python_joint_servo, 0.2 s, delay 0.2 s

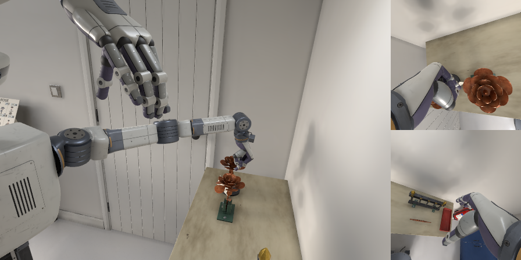R joints 149 -5 -97 48 -67 98 -128, 483 76 1526, 0 0 -100, 100 0 0, 96, tips 15 -12 123, 21 106 124, 4 106 125, -13 107 122, -28 104 102. L joints 74 72 -56 34 71 -88 5, 432 750 1049, -34 -34 -88, -62 -62 48, 0, tips 21 -44 80, 18 -45 123, 6 -44 74, -10 -40 66, -22 -39 60. Torso joints 766. Base. Camera 736 -167 1620, -46 80 -38, 86 51 4
right.servo_j([2.604, -0.081, -1.701, 0.832, -1.177, 1.714, -2.226])
right.gripper.move(0.096)
right.move_thumb(0.015, -0.012, 0.123)
right.move_index(0.021, 0.106, 0.124)
right.move_middle(0.004, 0.106, 0.125)
right.move_ring(-0.013, 0.107, 0.122)
right.move_little(-0.028, 0.104, 0.102)
left.servo_j([1.288, 1.255, -0.985, 0.601, 1.245, -1.530, 0.095])
left.gripper.move(0.000)
left.move_thumb(0.021, -0.044, 0.080)
left.move_index(0.018, -0.045, 0.123)
left.move_middle(0.006, -0.044, 0.074)
left.move_ring(-0.010, -0.040, 0.066)
left.move_little(-0.022, -0.039, 0.060)
torso.move(0.766)
base.move(0.000, 0.000, 0.000)

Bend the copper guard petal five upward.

right.servo_j([2.604, -0.081, -1.701, 0.829, -1.177, 1.715, -2.228])
left.servo_j([1.249, 1.390, -1.070, 0.792, 1.348, -1.560, 0.470])
left.move_thumb(0.021, -0.044, 0.081)
left.move_index(0.017, -0.049, 0.124)
left.move_middle(0.006, -0.043, 0.075)
